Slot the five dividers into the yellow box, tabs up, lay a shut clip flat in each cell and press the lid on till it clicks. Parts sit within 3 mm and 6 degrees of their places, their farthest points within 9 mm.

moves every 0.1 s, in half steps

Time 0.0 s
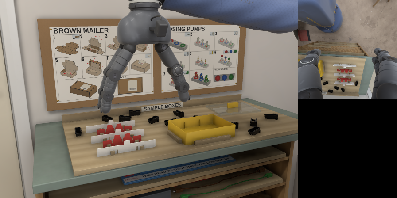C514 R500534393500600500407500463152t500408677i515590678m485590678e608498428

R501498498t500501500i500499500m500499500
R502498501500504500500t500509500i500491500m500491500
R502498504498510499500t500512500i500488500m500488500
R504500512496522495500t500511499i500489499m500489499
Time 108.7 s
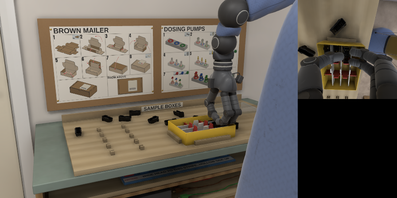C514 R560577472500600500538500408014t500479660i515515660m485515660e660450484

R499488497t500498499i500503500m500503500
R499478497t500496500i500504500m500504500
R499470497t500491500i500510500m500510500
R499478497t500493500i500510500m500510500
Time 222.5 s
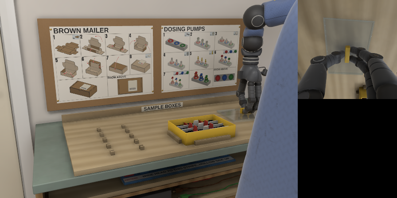C514 R600579522500600500525500403009t500484676i515515678m485515678e696468479

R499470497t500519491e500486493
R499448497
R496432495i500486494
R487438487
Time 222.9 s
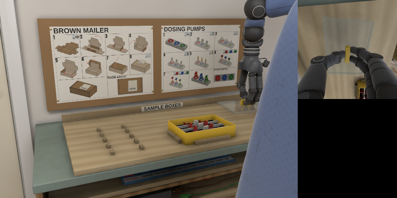C514 R600570521500600500525500403008t500484676i515515678m485515678e696464477

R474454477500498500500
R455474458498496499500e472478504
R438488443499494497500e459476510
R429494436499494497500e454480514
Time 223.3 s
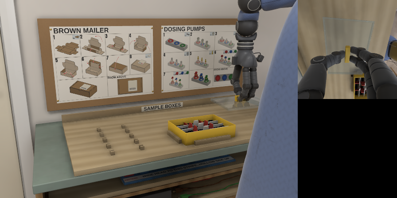C514 R590564513501600500528500404008t500484676i515515678m485515678e690458477

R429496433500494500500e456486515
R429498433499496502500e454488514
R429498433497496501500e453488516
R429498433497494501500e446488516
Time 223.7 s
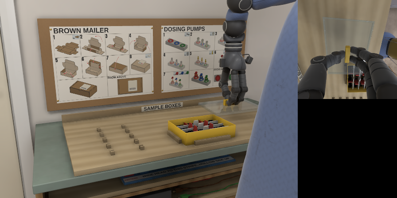C514 R577564501501600500531499405008t500484676i515515678m485515678e679454480

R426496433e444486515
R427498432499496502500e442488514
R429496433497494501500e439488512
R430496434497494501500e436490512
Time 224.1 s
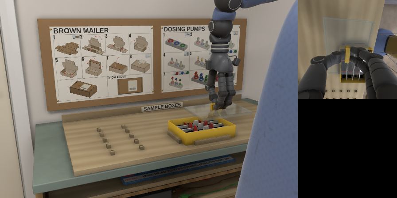C514 R562564487501600499535499406008t500484676i515515678m485515678e665450482

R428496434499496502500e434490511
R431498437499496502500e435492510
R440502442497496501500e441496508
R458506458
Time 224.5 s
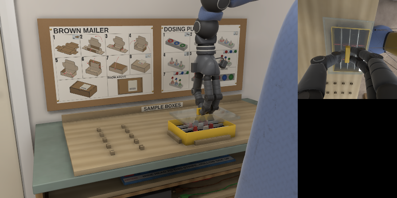C514 R546564473501600498538498407008t500484676i515515678m485515678e650447484

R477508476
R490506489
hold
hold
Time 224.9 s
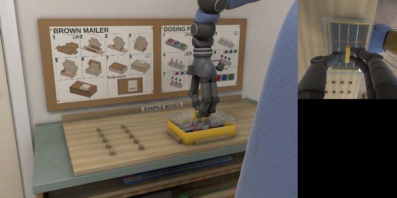C514 R544566471501600498538498407008t500484676i515515678m485515678e647448485

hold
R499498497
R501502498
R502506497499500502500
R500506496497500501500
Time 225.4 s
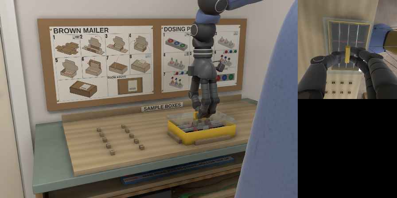C514 R544567471500600498538498407008t500484676i515515678m485515678e647449485

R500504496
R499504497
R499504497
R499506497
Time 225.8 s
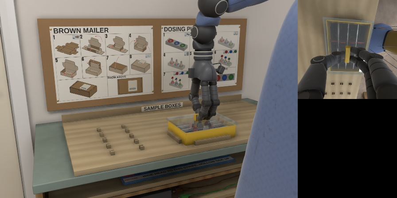C514 R545568471500600497538497407008t500484676i515515678m485515678e647450486

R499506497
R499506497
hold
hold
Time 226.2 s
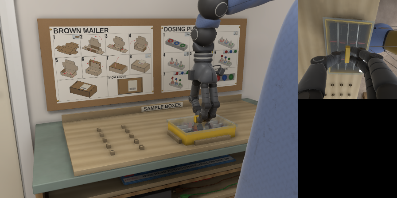C514 R545570471500600497538497407008t500484676i515515678m485515678e647451486

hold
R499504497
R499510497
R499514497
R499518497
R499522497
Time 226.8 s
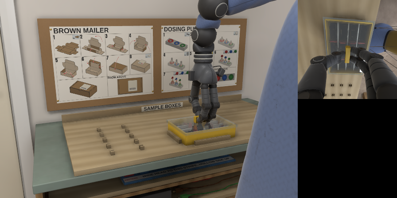C514 R545571471500600497538497407008t500485675i515515677m485515678e647451487

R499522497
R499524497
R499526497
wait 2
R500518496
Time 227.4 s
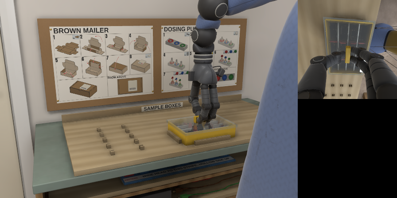C514 R544571471500600498538498407008t500485675i515516677m485516677e646451487

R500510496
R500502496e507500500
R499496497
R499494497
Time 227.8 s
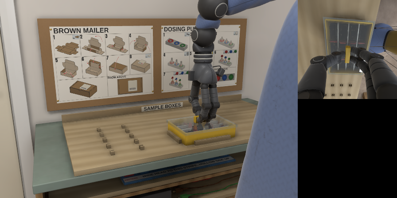C514 R545570471500600497538497407008t500485675i515516677m485515678e647451486

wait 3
Rt500514495i500489497m500489496
Rt500505498i500496499m500496499
Rt500499500i500501500m500501500
Rt500498500i500502500m500502500
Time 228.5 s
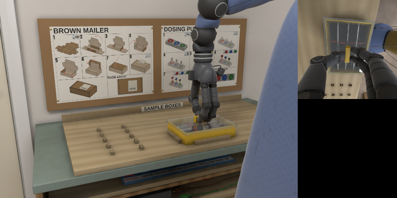C514 R545570471500600497538497407011t500483676i515517678m485516678e647450486

Rt500497499i500503499m500503499
Rt500496499i500504499m500504499
Rt500488500i500512500m500512500
Rt500483501i500516501m500517501
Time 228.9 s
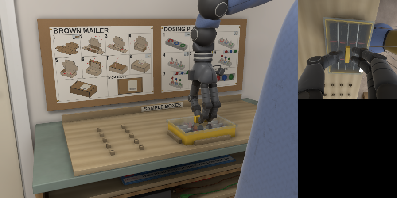C514 R545570471500600497538497407028t500474676i515525678m485524678e647450486

hold
Ri500508500m500508500
hold
hold
R499496497
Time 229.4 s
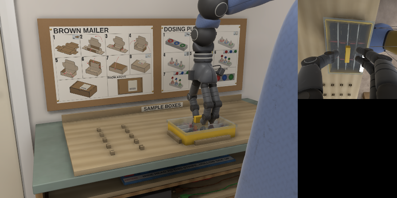C514 R545570471500600497538497407049t500464676i515535678m485535678e647450486

R499490497
R499478497
R499460497
R499442497
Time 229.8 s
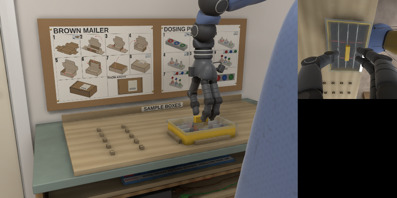C514 R545566471500600497538497407049t500464676i515535678m485535678e648449485

R499426497e517466475
R499420497e518462471
R498434496e512470477
R498458496e508484486
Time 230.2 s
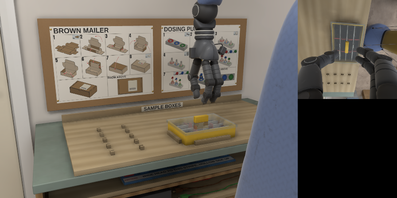C514 R545551471500600497538497407049t500464676i515535678m485535678e651441479

R498480499e503494495
hold
hold
hold
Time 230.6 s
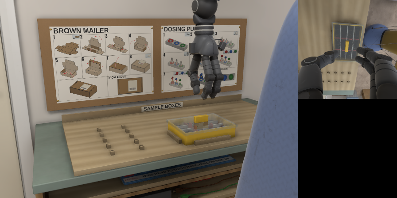C514 R545549471500600497538497407049t500464676i515535678m485535678e651440478

hold
hold
hold
hold
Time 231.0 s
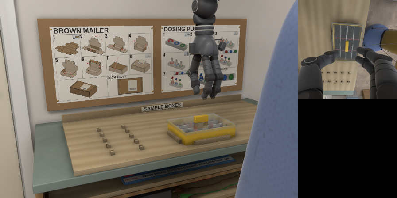C514 R545549471500600497538497407049t500464676i515535678m485535678e651440478

hold
hold
hold
hold
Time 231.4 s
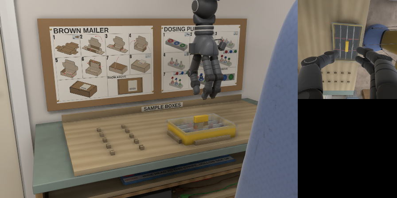C514 R545549471500600497538497407049t500464676i515535678m485535678e651440478

done
